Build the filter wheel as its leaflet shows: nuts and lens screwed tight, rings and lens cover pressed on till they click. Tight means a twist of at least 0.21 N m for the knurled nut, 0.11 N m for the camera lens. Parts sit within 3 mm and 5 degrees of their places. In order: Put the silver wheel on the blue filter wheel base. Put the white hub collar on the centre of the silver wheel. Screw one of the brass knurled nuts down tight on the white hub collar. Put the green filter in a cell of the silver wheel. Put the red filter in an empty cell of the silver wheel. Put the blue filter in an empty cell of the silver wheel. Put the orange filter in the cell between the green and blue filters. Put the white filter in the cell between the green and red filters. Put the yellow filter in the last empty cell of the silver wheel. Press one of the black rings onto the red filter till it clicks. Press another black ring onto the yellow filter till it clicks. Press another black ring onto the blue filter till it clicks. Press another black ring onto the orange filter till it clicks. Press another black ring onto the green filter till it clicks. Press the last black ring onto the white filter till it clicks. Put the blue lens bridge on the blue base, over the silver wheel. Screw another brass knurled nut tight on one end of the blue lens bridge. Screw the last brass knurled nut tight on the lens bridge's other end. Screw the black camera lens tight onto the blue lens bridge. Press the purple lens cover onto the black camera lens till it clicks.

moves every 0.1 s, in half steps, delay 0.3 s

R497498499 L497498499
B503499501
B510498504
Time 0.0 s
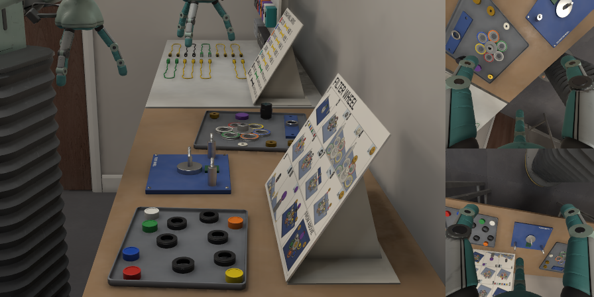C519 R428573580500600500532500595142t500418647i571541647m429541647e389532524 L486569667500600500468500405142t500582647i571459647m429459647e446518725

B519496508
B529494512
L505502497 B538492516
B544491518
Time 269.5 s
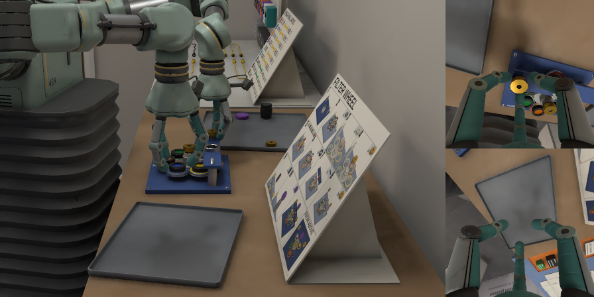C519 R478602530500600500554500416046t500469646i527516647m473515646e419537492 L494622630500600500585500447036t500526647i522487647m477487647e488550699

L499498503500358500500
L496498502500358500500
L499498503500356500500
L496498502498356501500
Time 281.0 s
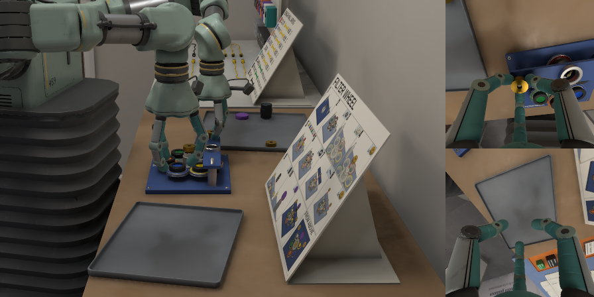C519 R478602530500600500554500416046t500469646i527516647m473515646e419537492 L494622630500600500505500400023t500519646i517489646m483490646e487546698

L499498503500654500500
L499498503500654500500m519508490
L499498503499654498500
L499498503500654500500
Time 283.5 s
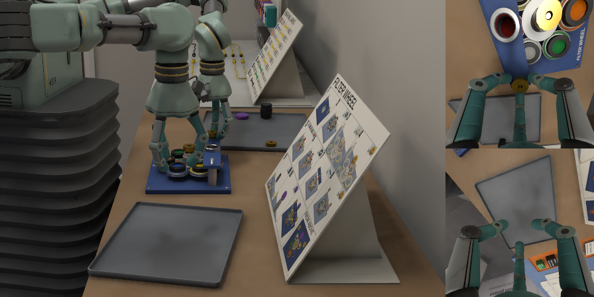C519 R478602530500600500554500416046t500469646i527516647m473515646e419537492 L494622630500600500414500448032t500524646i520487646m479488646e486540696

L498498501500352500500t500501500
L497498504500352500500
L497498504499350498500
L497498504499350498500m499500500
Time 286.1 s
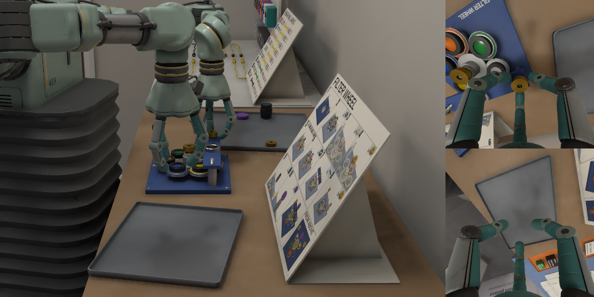C519 R478602530500600500554500416046t500469646i527516647m473515646e419537492 L494622630500600500487500599036t500526646i522487646m477487646e489564700

L499498503500548500500t500501500i501500500m504502500
L499498503500590500500t500497499i497503499m504502499
L499498503500626500500t500491496i490507495m510505495
L496498502500642500500t500485493i482511490m517509490
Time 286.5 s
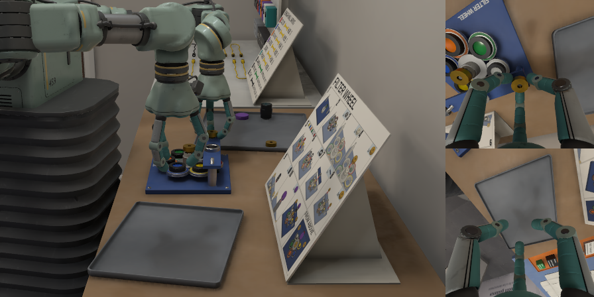C519 R478602530500600500554500416046t500469646i527516647m473515646e419537492 L494622630500600500491500600028t500522647i519489647m481489647e489563700

L496498502499648498500t500485493i481512489m518509489
L498498501499648498500m518509490
L498496501499650498500t500487494i483512490
L498496501502650499500
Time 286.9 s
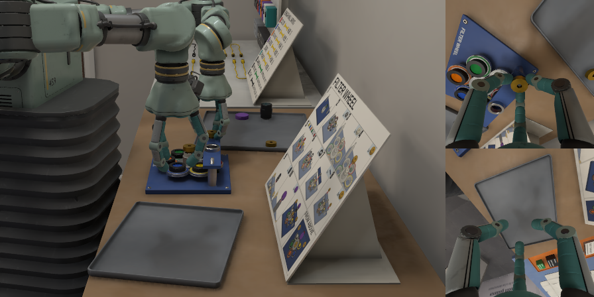C519 R478603530500600500554500416046t500469646i527516647m473515646e419537492 L495622630500600500556500583024t500520646i517489646m483491646e488558700

L499496503502650499500m518508490
L499496503500650500500
L499496503500650500500
L499496503499650498500
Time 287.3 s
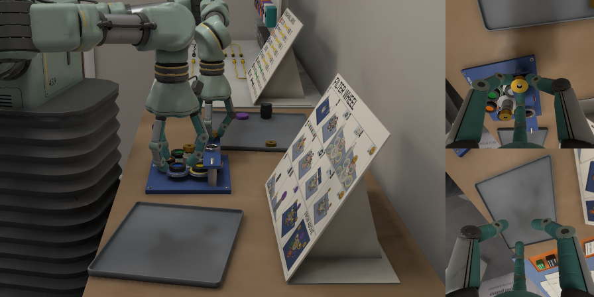C519 R478602530500600500554500416046t500469646i527516647m473515646e419537492 L494622630500600500600500501024t500520646i517489646m483492646e488553699

L499496503499650498500
L499496503499650498500
L499496503500650500500
L499496503500650500500m518507491
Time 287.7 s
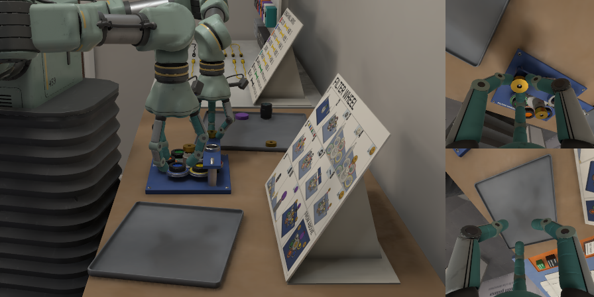C519 R478602530500600500554500416046t500469646i527516647m473515646e419537492 L494622630500600500574500433024t500520646i517489646m483492646e488548699

L501498502500650500500
L498498501499650498500
L498498501499650498500
L498498501499650498500
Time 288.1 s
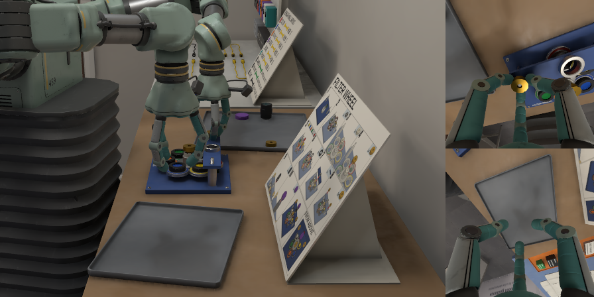C519 R478602530500600500554500416046t500469646i527516647m473515646e419537492 L494622630500600500498500400024t500520646i516489646m482492646e487544698

L500498500502650499500
L498498501502650499500i485513491m519507490
L498498501502650499500
L498498501500650500500
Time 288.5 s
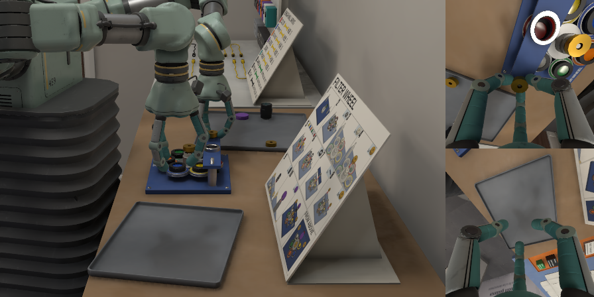C519 R478602530500600500554500416046t500469646i527516647m473515646e419537492 L494623630500600500417500444024t500520646i516489646m482492646e486541697

L498498501500650500500
L498498501500642500500
L498498501500604500500m521502491
Lm524497491
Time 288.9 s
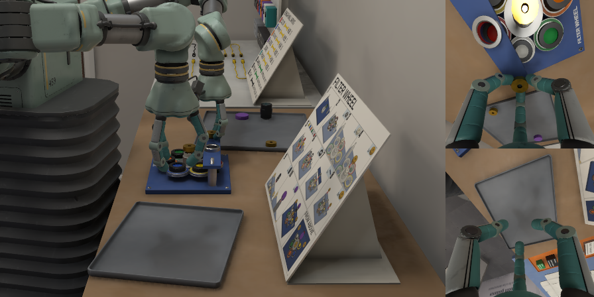C519 R478602530500600500554500416046t500469646i527516647m473515646e419537492 L494623630500600500401500516024t500520646i516489646m482493646e486538695

hold
hold
Lm520503491
hold
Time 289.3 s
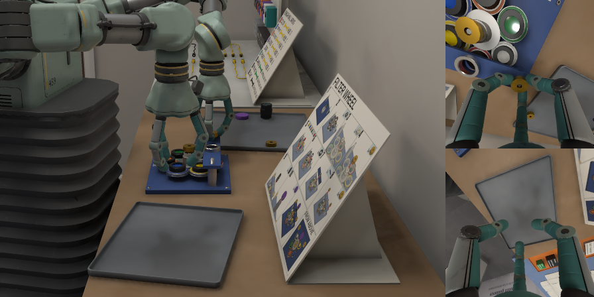C519 R478602530500600500554500416046t500469646i527516647m473515646e419537492 L495622630500600500424500565024t500520646i517489646m482494646e485537695

Li483512490m518506491
Lt500493497i491506496m510503496
L497498499500498500500t500499500i499500500m501500500
L497498499500472500500t500502500i501499500m499499500
L497498499500428500500t500503500i502499500m498498500e502504499
L498498501500386500500i502498500m498498500
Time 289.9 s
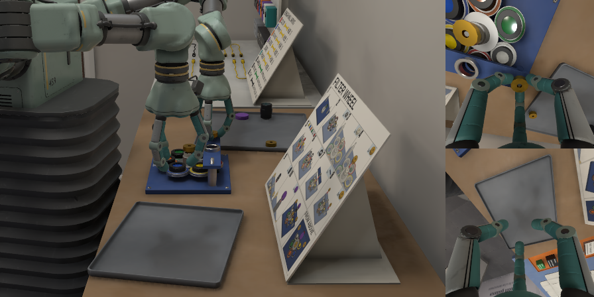C519 R478602530500600500554500416046t500469646i527516647m473515646e419537492 L495622630500600500425500566024t500520646i518490646m483491646e485537695

L498498501500362500500t500502500
L497498504500354500500
L497496504498352501500t500500499
L497496504498350501500i501500500
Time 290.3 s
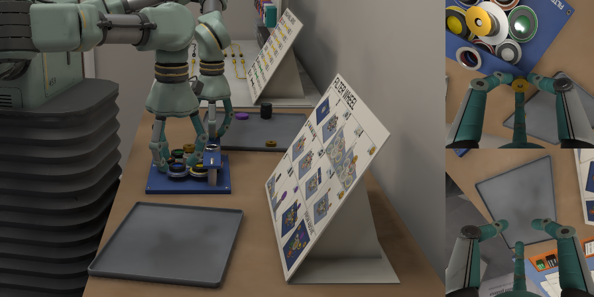C519 R478603530500600500554500416046t500469646i527516647m473515646e419537492 L495622630500600500405500531030t500523646i520489646m481488646e486538695

L497498504498350501500m499500500
L498498501500350500500t500501501i501500500m498499500
L498498501500350500500
L498498501500350500500t500502501i501499500
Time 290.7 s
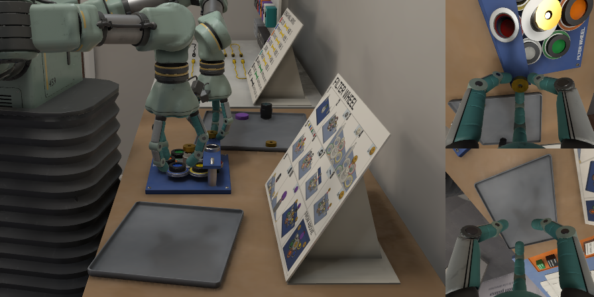C519 R478602530500600500554500416046t500469646i527516647m473515646e419537492 L494622630500600500420500440032t500524645i521488646m480488646e486541697

L499498503500350500500
L497498504500350500500
L499498503500350500500
L496498502500350500500
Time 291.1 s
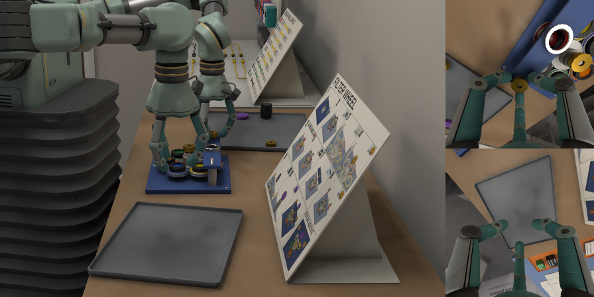C519 R478602530500600500554500416046t500469646i527516647m473515646e419537492 L495622630500600500482500402034t500525646i522488646m478488646e487544698

L498498501500350500500e504520503
L498498501500350500500
L498498501500350500500
L496498502500350500500
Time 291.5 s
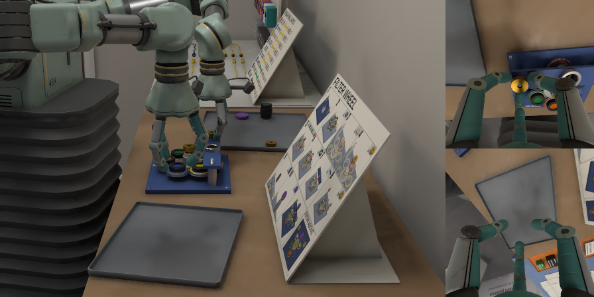C519 R478602530500600500554500416046t500469646i527516647m473515646e419537492 L495622630500600500563500422035t500526646i522487646m478487646e488548699

L497498504500350500500
L497498504500350500500
L499498503499350498500
L498498501500376500500
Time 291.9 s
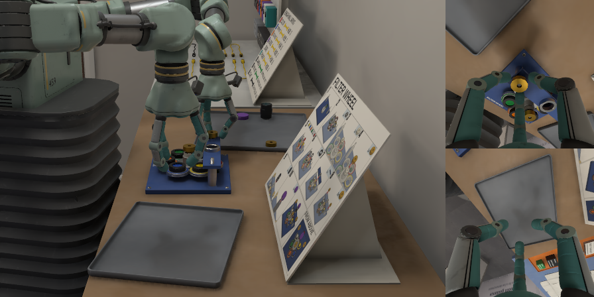C519 R478602530500600500554500416046t500469646i527516647m473515646e419537492 L494622630500600500600500497035t500526646i522487646m478487646e488552699

L498498501500422500500
hold
hold
hold
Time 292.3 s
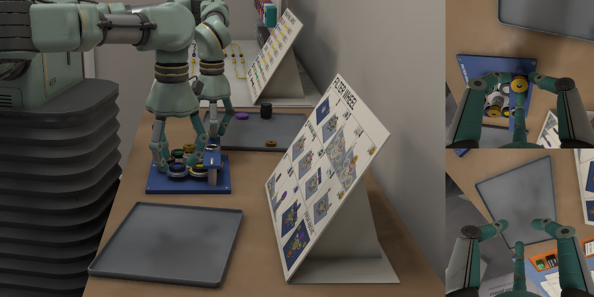C519 R478602530500600500554500416046t500469646i527516647m473515646e419537492 L495622630500600500569500572035t500526646i522487646m478487646e488557700

hold
Lt500496500i497502500m503502500
L497498504500502500500i496502500m504502500
Lt500496500
L498498501500510500500t500496500i496502500m504502500
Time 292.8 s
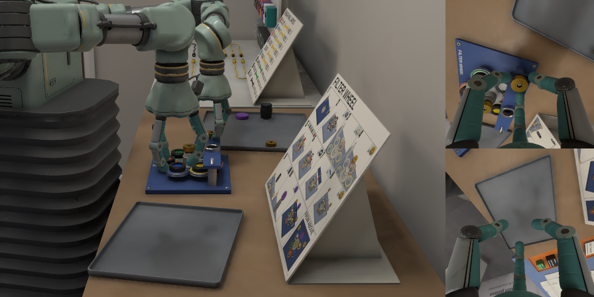C519 R478602530500600500554500416046t500469646i527516647m473515646e419537492 L495622630500600500566500575034t500525646i522487646m478488646e488557700

L498498501499546498500t500496500i496503500m504502500
L498498501500588500500t500500501i500501500m501500500
L498498501500620500500t500495498i493505497m507503497
L499500503500636500500t500489494i486509492m514507492
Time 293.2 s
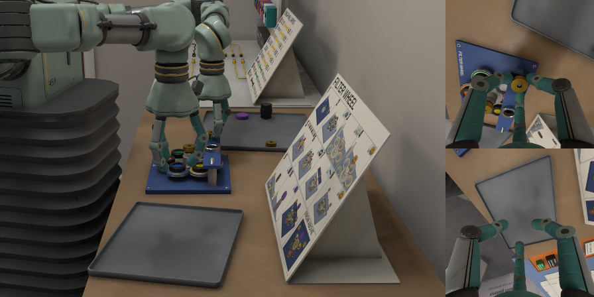C519 R478602530500600500554500416046t500469646i527516647m473515646e419537492 L495622630500600500571500570027t500521647i518489647m482490647e488557700

L498498501500640500500t500485492i481512489m519510489
L499498503499642498500
L498498501500642500500i483512490
L499496503500642500500t500487494
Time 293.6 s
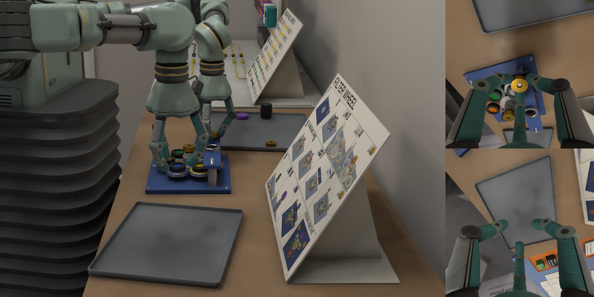C519 R478602530500600500554500416046t500469646i527516647m473515646e419537492 L495622630500600500600500505024t500519646i517489646m483491646e488552699

L499496503500642500500
L499496503499644498500
L499498503499644498500
L499498503499644498500
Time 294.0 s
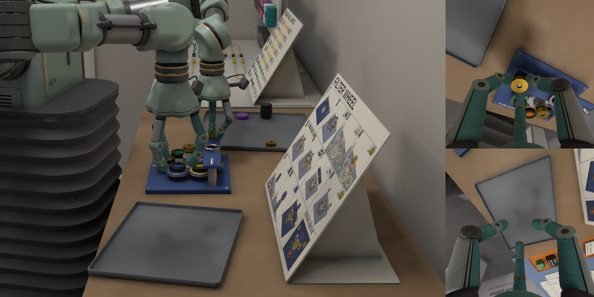C519 R478602530500600500554500416046t500469646i527516647m473515646e419537492 L494622630500600500566500424024t500519646i517489646m483491646e488548698

L498498501500642500500i485514490m519507490
L498498501500642500500
L498498501500642500500
L499498503499644498500
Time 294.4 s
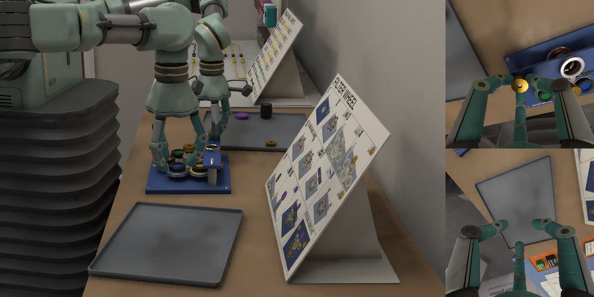C519 R478602530500600500554500416046t500469646i527516647m473515646e419537492 L494622630500600500490500401023t500520646i517489646m483491646e487544698

L498498501499644498500
L498498501500644500500
L498498501502642499500
L499498503502642499500
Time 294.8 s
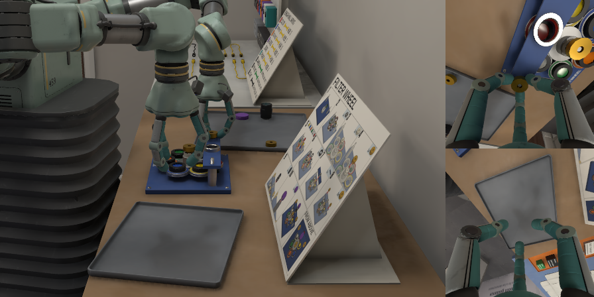C519 R478602530500600500554500416046t500469646i527516647m473515646e419537492 L494622630500600499427500432023t500520646i517490646m483491646e486541697

L498498501501644497500
L499498503500636500500i486514491m521505490
L499498503500600500500t500486493i488517491m522502490
Li490521491m522498491
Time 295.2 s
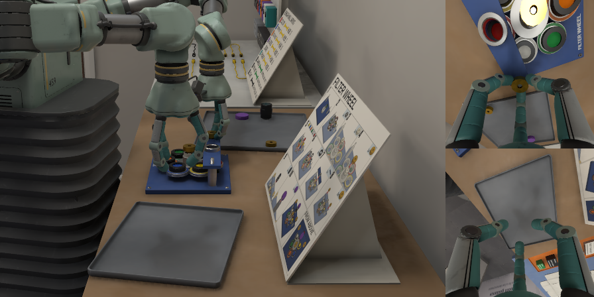C519 R478602530500600500554500416046t500469646i527516647m473515646e419537492 L494623630501600500401501515024t500520646i514486645m481495645e486538696

L500496500t500484493i492524491m523496492
Li493525491m521497492
hold
hold
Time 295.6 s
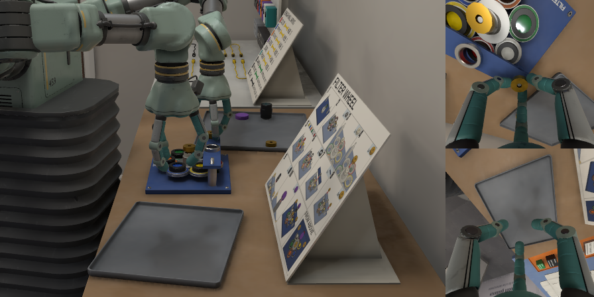C519 R478602530500600500554500416046t500469646i527516647m473515646e419537492 L495623630500600500411500546024t500522646i513484645m483495645e486537695

Lt500491497i493509496m509501497
L496498500499494498500t500499500i499499500m500501500
L496498500500460500500t500501500i500498500m499500500e502502495
L496498500500420500500t500503500i502498500m498498500
L498498501500388500500t500504500i503498500m498498500
L498498501500374500500i502499500
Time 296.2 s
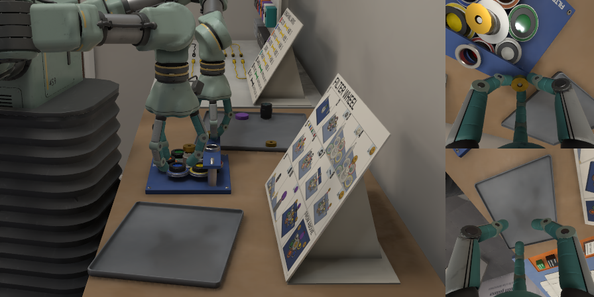C519 R478602530500600500554500416046t500469646i527516647m473515646e419537492 L495622630500600500411501545026t500523647i516486646m482494646e486537695

L497496504498370501500m499500499
L496496502498368501500
L497498504500368500500
L498498501500368500500
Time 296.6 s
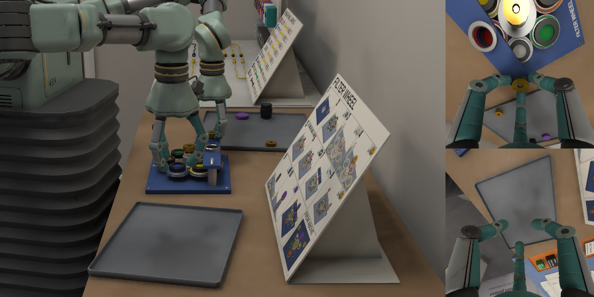C519 R478602530500600500554500416046t500469646i527516647m473515646e419537492 L495622630500600500401500486033t500526647i518485646m479491646e486539696

L498498501500370500500i501500500m499499500
L498498501499376498500t500499499i502501500m499498501
L499498503500410500500
hold
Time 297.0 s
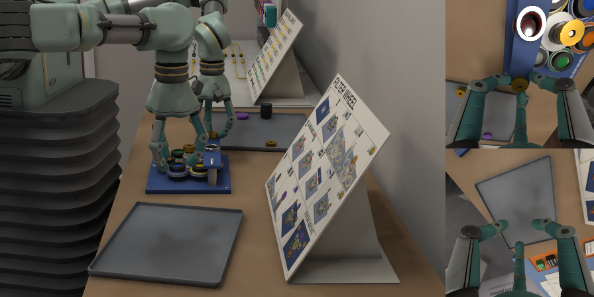C519 R478602530500600500554500416046t500469646i527516647m473515646e419537492 L494622630500600500445500417033t500527647i518485646m479491645e487542697

L499498503500482500500i502501500m500498500
Lm500498500
L496498502
Li501501500
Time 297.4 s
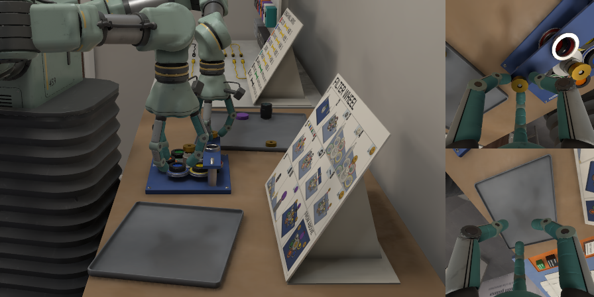C519 R478603530500600500554500416046t500469646i527516647m473515646e419537492 L495622630500600500480500402034t500526646i520486646m478489646e487543697

hold
Lt500496500i497503500m503502500
L499498503500502500500
Lt500496500
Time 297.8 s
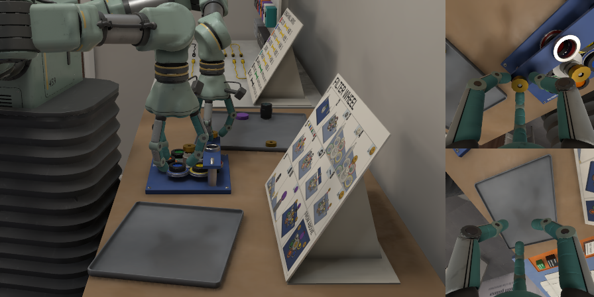C519 R478602530500600500554500416046t500469646i527516647m473515646e419537492 L494622630500600500481500402035t500526646i522487646m478488646e487543697

L498498501500504500500t500496500i497502500m503502500
Lt500496500i497502500m504501500
L498498501500504500500t500501500i497502500m500499500
Lt500495498i494504497m507503497
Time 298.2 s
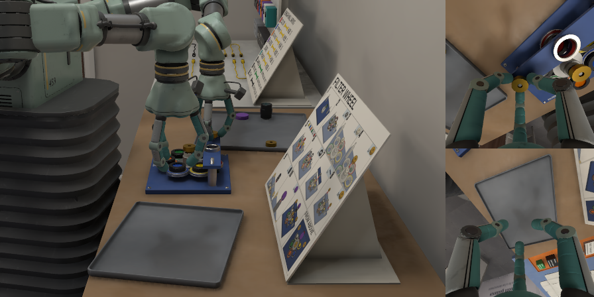C519 R478602530500600500554500416046t500469646i527516647m473515646e419537492 L495622630500600500480500402027t500521647i518489646m481489646e487543697

L499498503500504500500t500485493i482511489m519511489
L498498501499506498500t500477488i473515482m528516482
L498498501499508498500t500483491i479512487m522512487
L496496502499512498500
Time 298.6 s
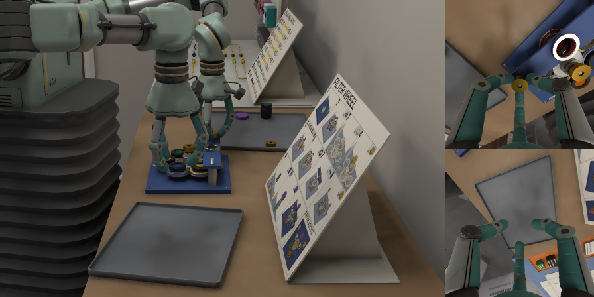C519 R478602530500600500554500416046t500469646i527516647m473515646e419537492 L495622630500600500478500402024t500520646i517490646m482490646e487543697

L497496504500516500500i479513487m522512487
L497496504500520500500t500483491m523512486
L499496503500524500500t500481490i476516484m526513484
L496496502500524500500t500478488i474517481m529514481
